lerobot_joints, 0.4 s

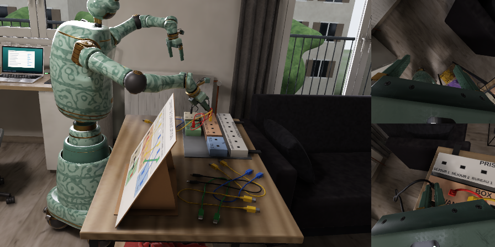R joints 83 41 -83 89 75 -54 39, 664 -160 68, 58 33 -75, 50 -86 1, 9. L joints 138 59 -116 109 -120 107 -134, 503 344 237, 20 15 -97, 57 -82 -1, 110. Torso joints 268. Base. Camera 477 -1718 582, 5 93 -36, 100 -3 6
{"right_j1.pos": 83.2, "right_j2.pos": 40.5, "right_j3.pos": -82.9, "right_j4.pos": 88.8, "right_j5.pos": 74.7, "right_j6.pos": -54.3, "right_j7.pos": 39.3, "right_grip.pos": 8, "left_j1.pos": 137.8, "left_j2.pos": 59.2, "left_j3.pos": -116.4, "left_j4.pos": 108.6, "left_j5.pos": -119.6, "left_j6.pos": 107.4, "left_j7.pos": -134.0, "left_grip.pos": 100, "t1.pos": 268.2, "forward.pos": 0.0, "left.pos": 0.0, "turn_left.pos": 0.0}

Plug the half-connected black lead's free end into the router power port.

{"right_j1.pos": 82.1, "right_j2.pos": 40.0, "right_j3.pos": -83.0, "right_j4.pos": 87.8, "right_j5.pos": 73.6, "right_j6.pos": -53.1, "right_j7.pos": 38.8, "right_grip.pos": 0, "left_j1.pos": 137.8, "left_j2.pos": 59.1, "left_j3.pos": -116.4, "left_j4.pos": 108.5, "left_j5.pos": -119.5, "left_j6.pos": 107.3, "left_j7.pos": -134.1, "left_grip.pos": 100, "t1.pos": 268.2, "forward.pos": 0.1, "left.pos": 0.0, "turn_left.pos": 0.0}
